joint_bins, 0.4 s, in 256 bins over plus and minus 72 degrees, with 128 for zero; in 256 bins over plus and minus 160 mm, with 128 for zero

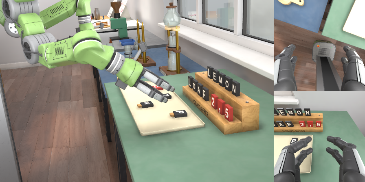R joints 71 -32 58 77 71 -86 53, 382 -551 152, 78 -19 -59, -21 -98 4, 40, tips 18 -28 147, 18 28 147, -18 27 146, -18 -28 146. L joints -4 -58 80 90 129 140 -133, 346 169 147, 6 -5 -100, 10 -99 5, 126, tips 18 74 147, 18 -74 147, -18 -74 147, -18 74 147. Torso joints 761. Base. Camera -14 -1406 460, 33 89 -31, 93 -36 -8

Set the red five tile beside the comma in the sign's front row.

done
